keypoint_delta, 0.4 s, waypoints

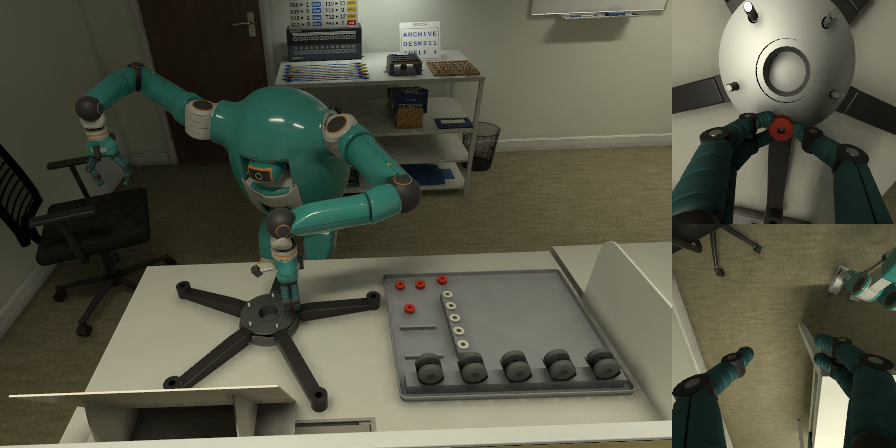R -728 679 1271, 0 100 -1, 100 0 4, 67, tips 0 -43 145, 12 41 147, -12 42 147. L -143 812 842, 0 100 -4, -23 4 97, 17, tips 0 17 145, 12 -18 146, -12 -17 146. Base. Camera 872, -2 56 83, 100 3 0

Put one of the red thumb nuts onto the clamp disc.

R500500500496500499505500500t500500500i500500500m500500500 L504504498518499485475500521t500476488i500522491m500521492 B500500500
